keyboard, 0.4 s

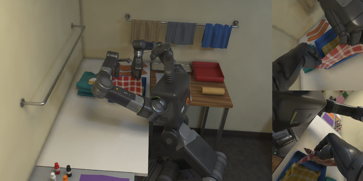R 66 1021 1714, 0 100 0, -5 0 -100, 0, tips 10 38 124, 18 49 125, 4 52 126, -13 48 121, -28 49 109. L -89 1021 1723, 0 100 -1, -6 -1 -100, 0, tips 16 -37 126, 23 -51 126, 5 -51 125, -13 -47 122, -27 -48 109. Base. Camera 1246, 2 55 83, 100 -4 0

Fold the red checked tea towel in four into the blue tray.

-
